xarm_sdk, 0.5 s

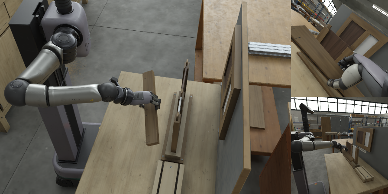R 427 -318 1066, 33 24 -91, 93 7 36, 40, tips 13 9 105, 17 61 106, 3 61 105, -11 61 102. Base. Camera 472 -1095 1969, -6 67 -74, 100 8 -1
arm.set_servo_cartesian([427.0, -317.5, 1065.6, 158.5, -11.3, 98.8])
arm.set_gripper_position(421)
arm.move_thumb(12.9, 8.9, 104.5)
arm.move_index(17.2, 61.4, 105.6)
arm.move_middle(3.0, 61.5, 105.4)
arm.move_ring(-10.8, 61.2, 101.8)
base.move(0.0, 0.0, 0.0)

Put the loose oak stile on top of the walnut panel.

arm.set_servo_cartesian([438.6, -327.5, 1167.6, 129.2, -9.4, 100.8])
arm.set_gripper_position(263)
arm.move_thumb(12.7, 31.1, 100.6)
arm.move_index(17.0, 49.9, 103.1)
arm.move_middle(3.5, 54.6, 104.1)
arm.move_ring(-10.6, 58.4, 101.3)
base.move(0.0, 0.2, 0.0)
